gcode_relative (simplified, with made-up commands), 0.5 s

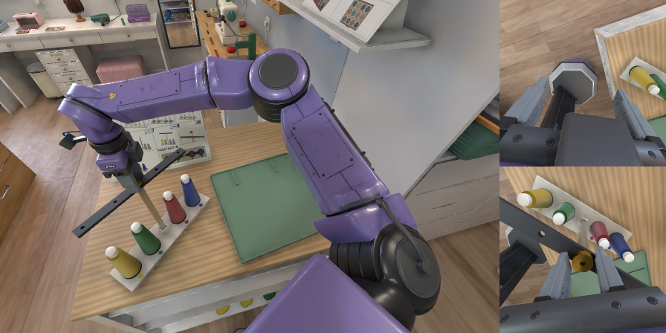R 558 -72 287, 0 0 -100, 85 -53 0, 36. L 427 278 313, 0 0 -100, 56 -83 0, 94. Base. Camera 109 -53 723, 50 -45 -74, -67 -74 0

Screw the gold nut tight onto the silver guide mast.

T1 G91 G1 X-0.4 Y-0.3 Z0.1 A0.0 B0.0 C1.5 S0.0
